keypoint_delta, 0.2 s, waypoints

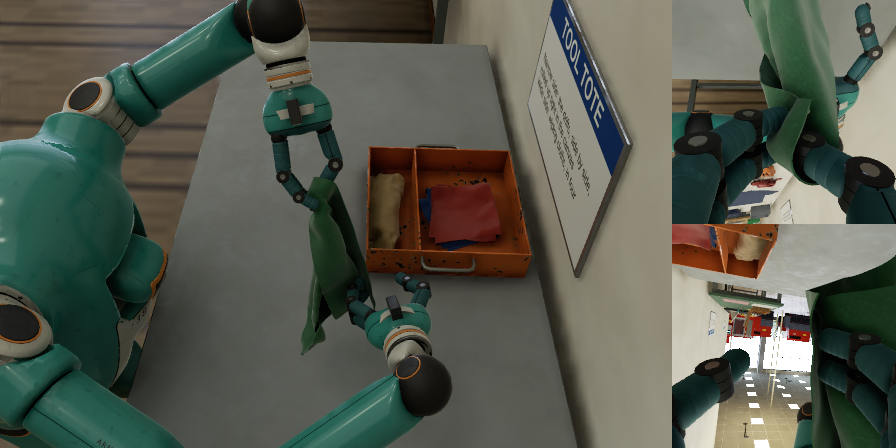R 69 778 634, -14 34 93, -96 17 -21, 44, tips 0 -31 145, 12 30 147, -12 30 147. L -28 606 648, 20 83 -53, 98 -18 10, 0, tips 0 2 145, 12 -4 147, -12 -4 147. Base. Camera 1022, 0 71 70, 100 0 0

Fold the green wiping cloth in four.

R500500500496501499504499501t500500500i500500500m500500500 L500500500504499500496501500t500472480i500525484m500525484
